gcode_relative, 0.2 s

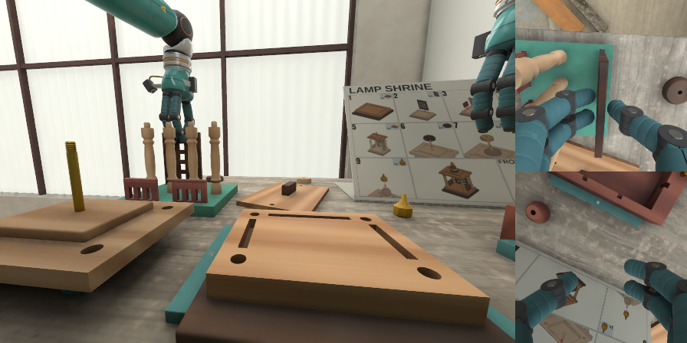R 400 -404 151, 0 0 -100, -22 98 0, 45, tips 0 -32 145, 12 30 146, -12 30 146. L 657 108 140, 0 1 -100, 97 -26 0, 12, tips 0 15 145, 12 -14 147, -12 -14 147. Base. Camera 183 -13 116, 98 -14 -14, -14 -99 0

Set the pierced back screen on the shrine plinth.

T1 G91 G1 X0.0 Y0.0 Z0.0 A0.0 B0.0 C0.0 S45.1
T2 G91 G1 X0.0 Y0.0 Z0.0 A0.0 B0.0 C0.0 S0.0
T2 M100 (thumb) 0.0 -3.2 0.0
T2 M100 (index) 0.0 3.6 0.0
T2 M100 (middle) 0.0 3.6 0.0
